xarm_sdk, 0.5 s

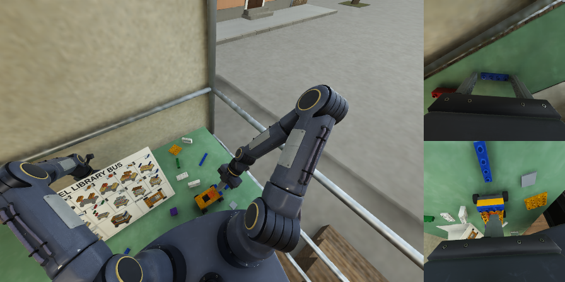R 286 -150 87, -13 56 -82, -97 -24 0, 0. L 552 432 16, 0 0 -100, -30 -95 0, 76. Base. Camera 44 -25 804, 58 -21 -79, -34 -94 0
right.set_servo_cartesian([286.0, -150.2, 87.3, -179.9, 34.9, -76.2])
right.set_gripper_position(0)
left.set_servo_cartesian([552.4, 432.3, 15.8, 179.9, -0.2, -17.5])
left.set_gripper_position(589)
base.move(0.0, 0.0, 0.0)

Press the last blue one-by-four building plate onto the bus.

right.set_servo_cartesian([286.1, -150.0, 87.4, -179.9, 34.9, -76.2])
left.set_servo_cartesian([552.4, 431.7, 13.1, 179.9, -0.1, -17.9])
left.set_gripper_position(280)
